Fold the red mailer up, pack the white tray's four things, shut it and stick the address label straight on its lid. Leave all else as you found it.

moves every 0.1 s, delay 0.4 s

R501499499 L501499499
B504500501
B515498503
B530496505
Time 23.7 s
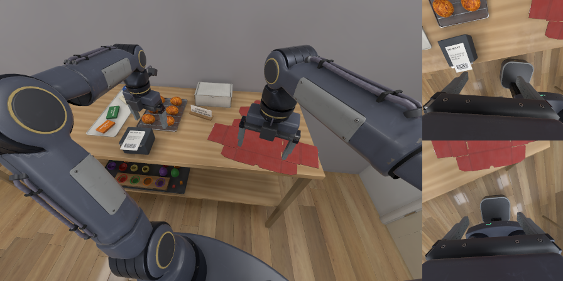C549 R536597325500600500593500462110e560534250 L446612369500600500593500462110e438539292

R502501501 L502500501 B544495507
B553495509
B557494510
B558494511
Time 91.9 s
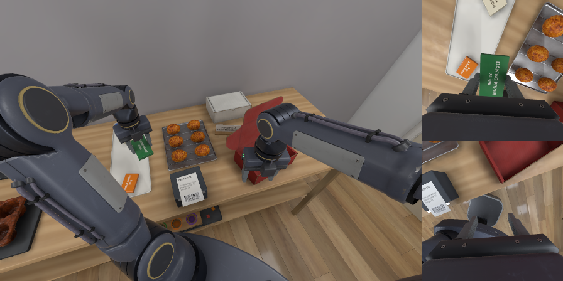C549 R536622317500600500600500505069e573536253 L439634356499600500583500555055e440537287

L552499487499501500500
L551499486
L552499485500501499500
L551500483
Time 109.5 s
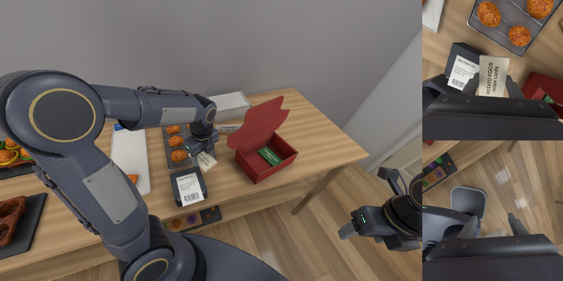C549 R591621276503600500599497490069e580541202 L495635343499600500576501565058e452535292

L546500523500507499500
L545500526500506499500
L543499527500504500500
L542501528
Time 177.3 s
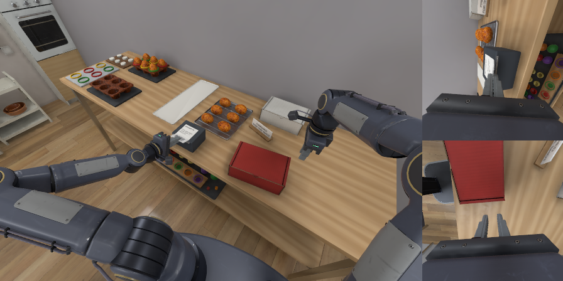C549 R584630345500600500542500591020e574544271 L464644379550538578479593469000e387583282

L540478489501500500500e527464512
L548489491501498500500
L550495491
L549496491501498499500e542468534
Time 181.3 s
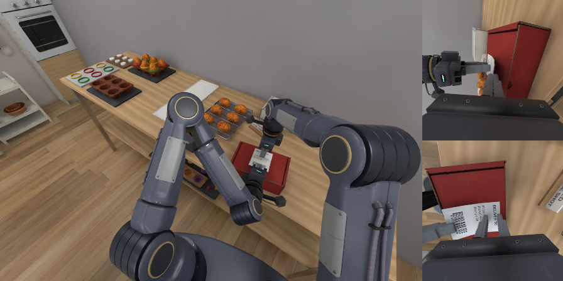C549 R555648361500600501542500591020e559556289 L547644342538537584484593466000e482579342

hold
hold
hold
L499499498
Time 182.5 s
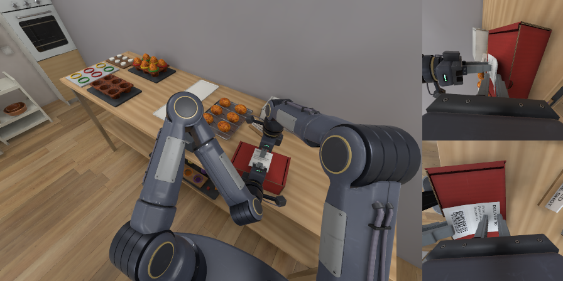C549 R555648361500600501542499591020e559556289 L546643341538538584484593466013e482577341

R497490492 L469468521500500500540e429469472
R491492480 L469471523500500500530e431471463
R487496471 L468472523e435471451
R486499469 L469472524e445471438
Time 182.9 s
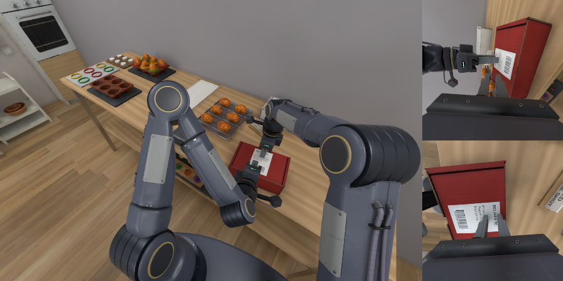C549 R555649361500600501542499591020e559556289 L538632339539538584484593466016e472565335

R490504475 L476478519
R495511486 L488488509
R500512497 L498498501
R501507500
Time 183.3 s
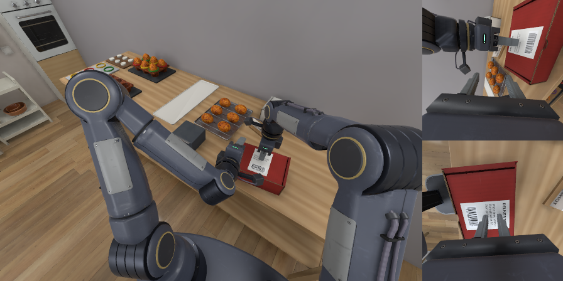C549 R552646354500600501542500591020e559551284 L525620349539538584484593466060e443552319

R500503499
hold
hold
R501484499
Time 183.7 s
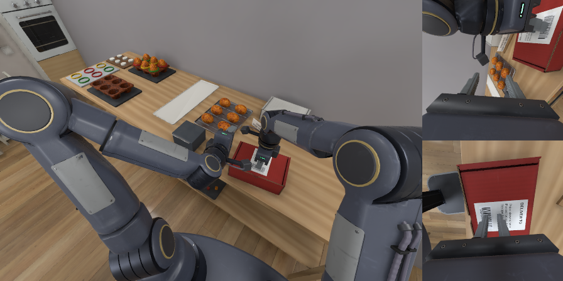C549 R549649348500600501542500591019e558549282 L519614354539538584484593466060e434545304

R503465497500500500540
R510456491500500500540
R519463483500500500540
R528471477500500501540
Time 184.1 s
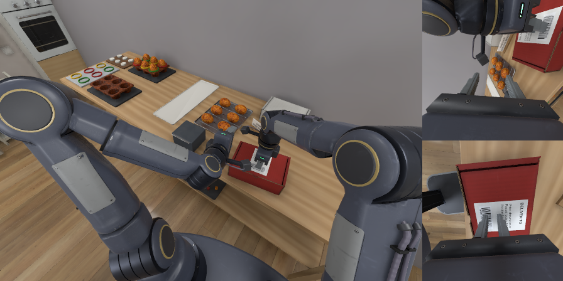C549 R549647348500600500542500591020e558548281 L519614354539538584484593466060e434545304

R532478473500500501535e516487471
R534482472
R534482471
R534483471 L500499499
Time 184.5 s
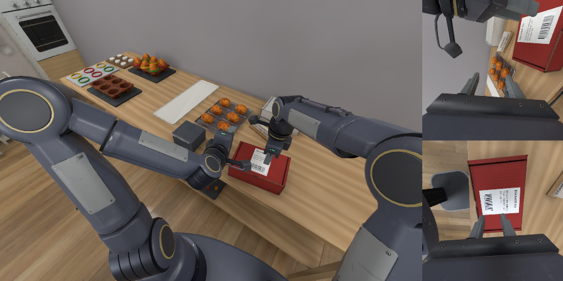C549 R556631342499600501542499591049e564542269 L519614354539538584484593466060e434545304

R534483472
R534483472
R532484474
R520489483
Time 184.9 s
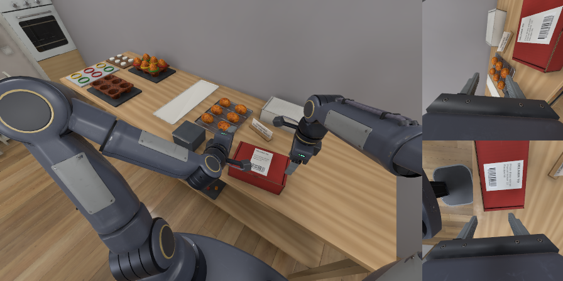C549 R569625332499600501542499591070e569538259 L519614354539538584484593466060e434545304

R507496493
hold
hold
hold
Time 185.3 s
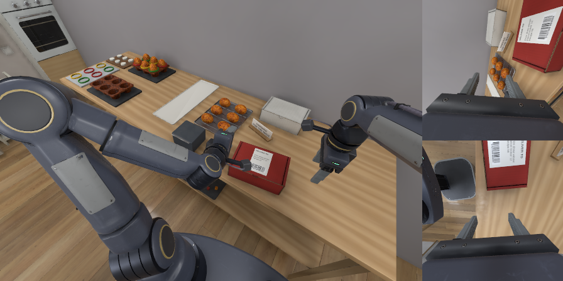C549 R583618321499600501542499591070e576536246 L519614354539538584484593466060e433545304

hold
R499499499
hold
hold
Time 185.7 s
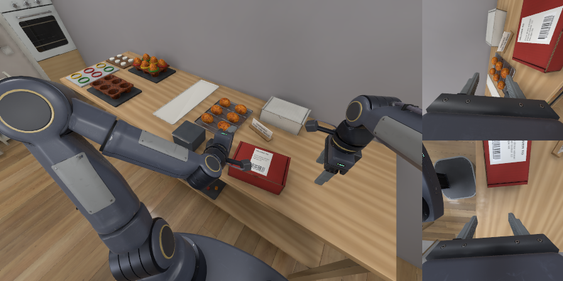C549 R583618320499600501542500591070e576536245 L519614354539538584484593466060e434545304

hold
hold
hold
hold
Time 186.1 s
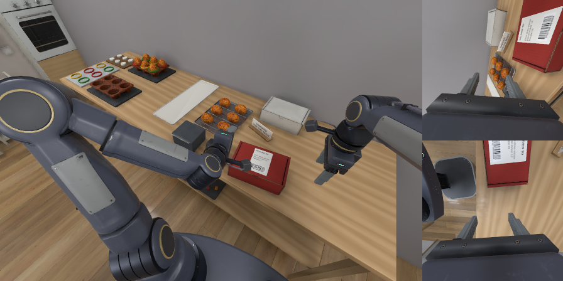C549 R583618320499600501542500591070e576536245 L519614354539538584484593466060e434545304

hold
hold
hold
hold
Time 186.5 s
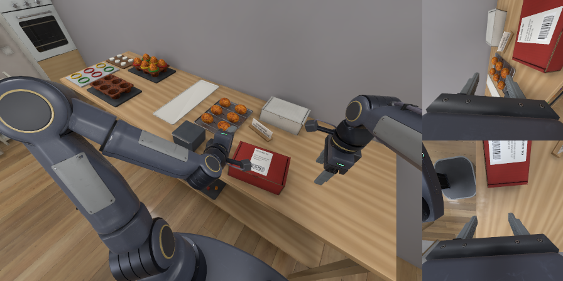C549 R583618320499600501542500591070e576536245 L519614354539538584484593466060e434545304

done
